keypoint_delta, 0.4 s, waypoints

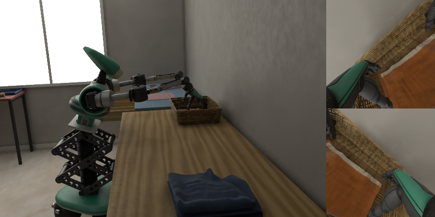R 209 522 2059, -9 100 -2, 99 10 11, 96, tips 15 -9 124, 21 103 125, 4 103 125, -13 101 122, -27 98 106. L 192 521 2295, -9 100 0, -100 -9 -3, 96, tips 15 9 124, 21 -101 126, 4 -104 126, -13 -104 122, -27 -98 106. Base. Camera 1393, -1 24 97, 100 4 0

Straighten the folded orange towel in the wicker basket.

R464444498520510499520491505t500499500i500501500m500501500r500504500l499505498 L463443498519509505520491498t500501500i500498499m500499500r500498499l499495497 B500500500
